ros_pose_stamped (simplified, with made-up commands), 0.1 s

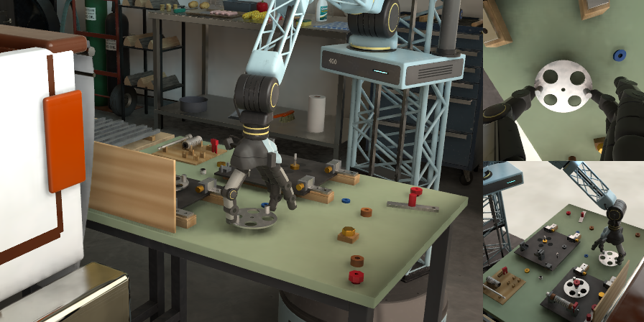R 831 359 46, 0 0 -100, -100 -4 0, 102, tips 0 -64 176, 30 100 174, 0 61 178, -30 99 175. Base. Camera 1804 1549 674, -59 -75 -32, -79 61 2
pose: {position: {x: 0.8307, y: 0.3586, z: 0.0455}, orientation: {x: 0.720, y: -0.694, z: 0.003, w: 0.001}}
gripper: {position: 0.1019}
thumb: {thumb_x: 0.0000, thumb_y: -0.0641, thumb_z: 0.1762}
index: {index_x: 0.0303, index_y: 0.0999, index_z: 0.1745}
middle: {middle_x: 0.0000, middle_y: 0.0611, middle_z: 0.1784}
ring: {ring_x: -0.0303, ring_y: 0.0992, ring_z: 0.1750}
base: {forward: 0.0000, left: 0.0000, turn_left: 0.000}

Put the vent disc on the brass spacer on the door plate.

pose: {position: {x: 0.8139, y: 0.3477, z: 0.0732}, orientation: {x: 0.708, y: -0.706, z: -0.002, w: 0.001}}
gripper: {position: 0.0870}
thumb: {thumb_x: 0.0000, thumb_y: -0.0477, thumb_z: 0.1764}
index: {index_x: 0.0303, index_y: 0.0982, index_z: 0.1753}
middle: {middle_x: 0.0000, middle_y: 0.0369, middle_z: 0.1775}
ring: {ring_x: -0.0303, ring_y: 0.0989, ring_z: 0.1752}
